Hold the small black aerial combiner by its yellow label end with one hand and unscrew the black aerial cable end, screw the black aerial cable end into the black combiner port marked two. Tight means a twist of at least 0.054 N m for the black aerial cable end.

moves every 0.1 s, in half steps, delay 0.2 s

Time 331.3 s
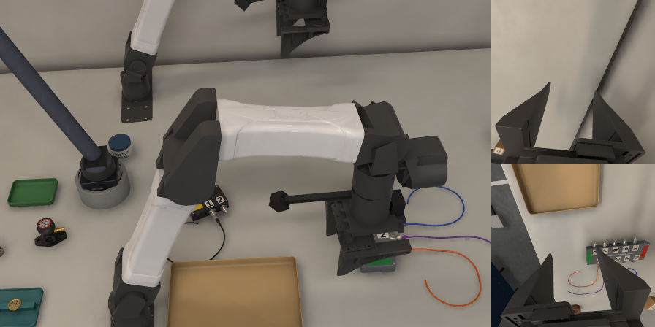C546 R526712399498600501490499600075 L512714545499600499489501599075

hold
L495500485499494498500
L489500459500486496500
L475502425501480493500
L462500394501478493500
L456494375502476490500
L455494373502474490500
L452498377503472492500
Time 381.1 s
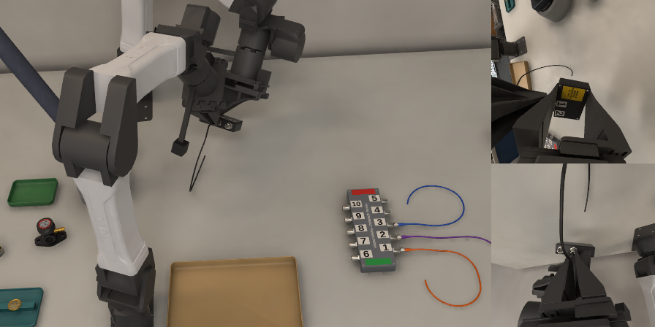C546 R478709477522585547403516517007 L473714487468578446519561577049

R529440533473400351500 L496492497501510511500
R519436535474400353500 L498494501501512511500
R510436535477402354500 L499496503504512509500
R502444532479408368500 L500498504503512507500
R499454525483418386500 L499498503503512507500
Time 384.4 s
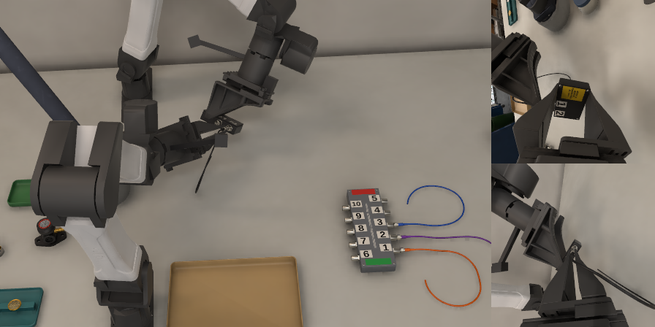C546 R483710473556543571525573436007 L473714488457576451519560577049

R509494505
R510492506507506497500
R509492509
R509496509
R508500507
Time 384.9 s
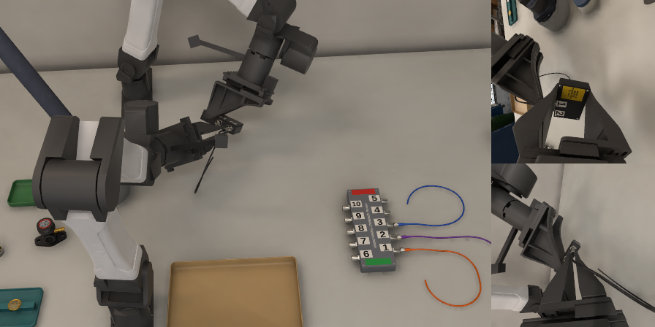C546 R483711473557543570524573436007 L473714488457576451519560577049

R507498505
hold
hold
hold
hold
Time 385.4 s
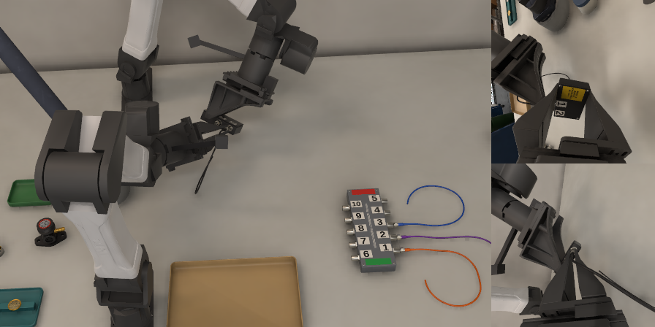C546 R484712474558541571524574437007 L473714488457576451519560578049

R507492510503502496500
R507492514
R508506512500504500500
R507518501500510509500
R506526488502524528500
R501534475506542550500 L497494495496500502500
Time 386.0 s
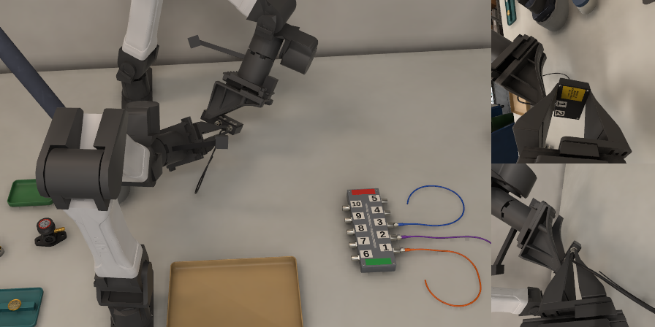C546 R484712475558541570524573437007 L474715488458577452520559578049

R494544465509564580500
R484552457513584607500
R473548457518598626500
R461540461524606639500
R452532470527608644500
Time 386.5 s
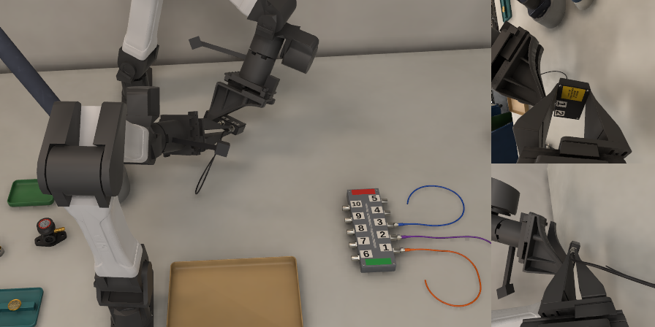C546 R485713476559551563492581442007 L474715488459578453521558579049

R448522479531608649500
R446512488534606650500
R445502500537606651500
R447492510539604652500
R452484521543602650500
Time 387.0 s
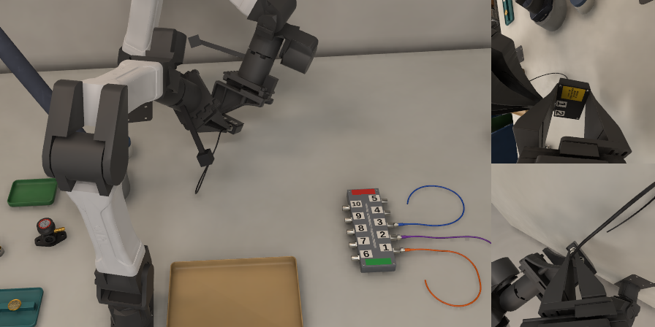C546 R484712475541578547415552488007 L473715488457577453520559578049

R461478530546602651500
R470472534548600648500
R481458538552600646500
R493444541557598641500
R505438542562598639500
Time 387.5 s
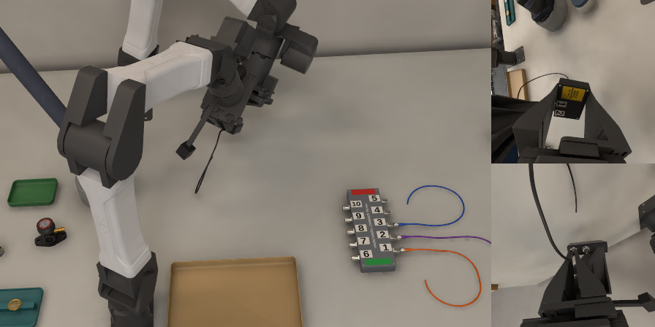C546 R483712475501583556423465553007 L473714488457577452520560578049

R516434543563598636500
R522434536563596632500
R525436528560594624500
R522448523552584608500
R517460516542574588500
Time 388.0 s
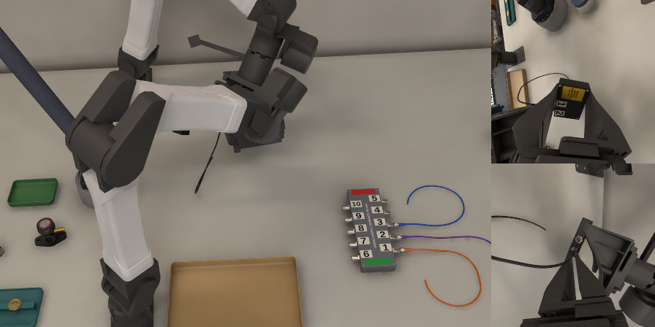C546 R483712476486562577502422563007 L473714488457577452520560578049

R511472510532556567500
R504482505521540548500
R497488495512522530500
R490492489505508515500
R490492485
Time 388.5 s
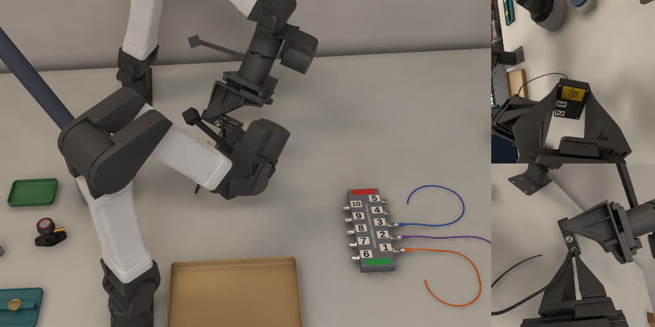C546 R483712476494541591565432535007 L473715488457577452520559578049

R491492486 L500496496
R489492487
hold
hold
R490500498502498504500
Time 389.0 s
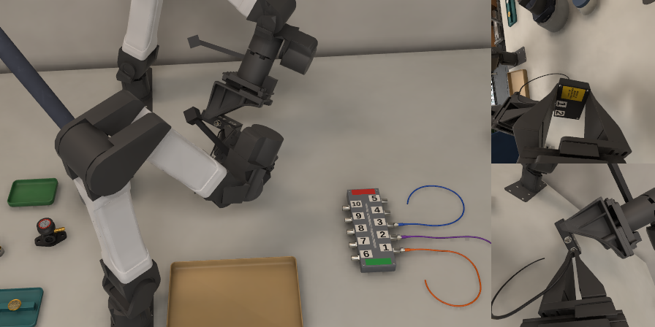C546 R483712475496539592570435530007 L473714488457576452520560577049

R491508504503498505521
hold
R493510503503498505500
R492510502
R490508498498494501500
R484514485489480481500
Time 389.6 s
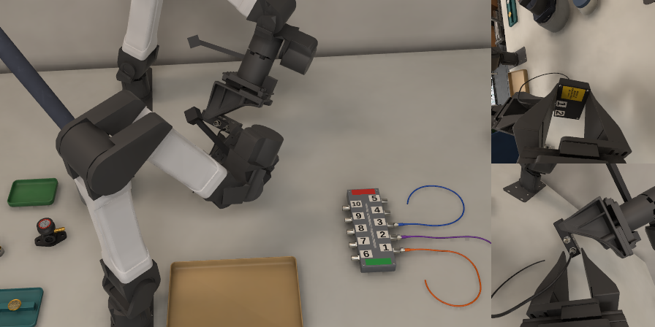C546 R483712476496538592570436530028 L473714488457576451520561577049

R479520470477462458500
R475522461466436430500
R475516457461412405500
R479514457455396388500
R489516454450390377500
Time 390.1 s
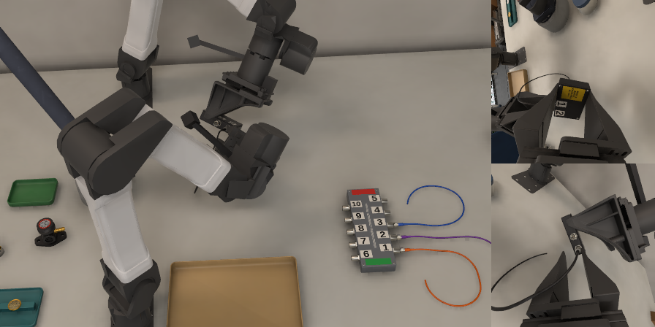C546 R483714475493546589558430541028 L473714488457576451520560577049

R497522457445388371500
R504526458441388367500
R514516460439392363500
R526502466442394359500
R535498472444398356500
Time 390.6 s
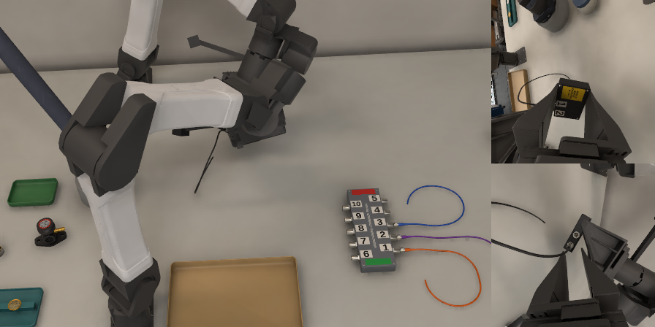C546 R484709475491569571471429565028 L473714488457576451520560577049

R541496480445400353500
R542490486447402352500
R542472495451404351500
R539462503454404349500
R536456510458406347500
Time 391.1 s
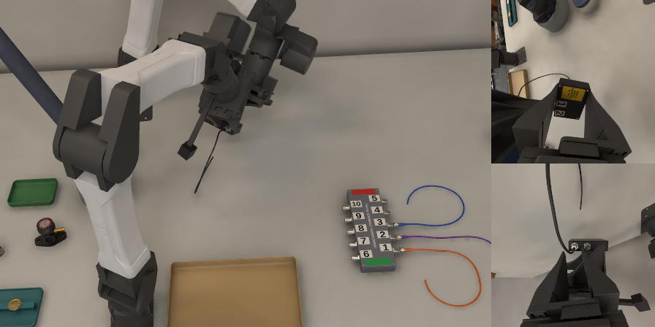C546 R483710475516584551406498533028 L473714488457576451520560577049

R530452517461406348500
R526444521462406347500
R519440522463406349500
R512442521466408355500
R508456516470416372500
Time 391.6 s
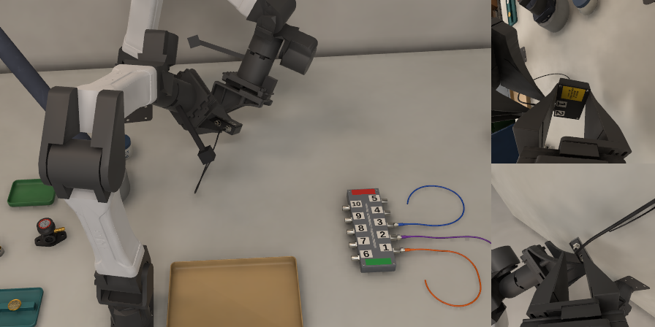C546 R483710475549570552434569470028 L473714488457576451520560577049

R504474513473426393500
R504480513482444420500
R502482514490460443497
R502486514499476465497
R503494512502486481497
